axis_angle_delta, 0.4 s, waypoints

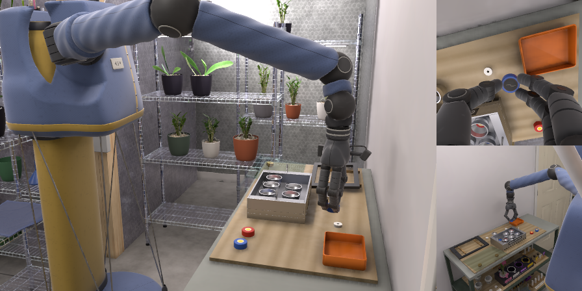R 945 -423 112, -1 0 -100, -35 -94 0, 24, tips 0 -24 176, 15 23 177, -15 22 178. Base. Camera 871 -1509 551, -21 94 -26, 98 22 -1

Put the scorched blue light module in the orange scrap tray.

position: 3.0 -7.1 -2.6; rotation: -0.04 -0.07 1.00 6.5; gripper: 0.9; thumb: 0.0 0.6 -0.2; index: 0.0 -0.5 -0.1; middle: 0.0 -0.5 -0.1
base: 0.0 0.0 0.0
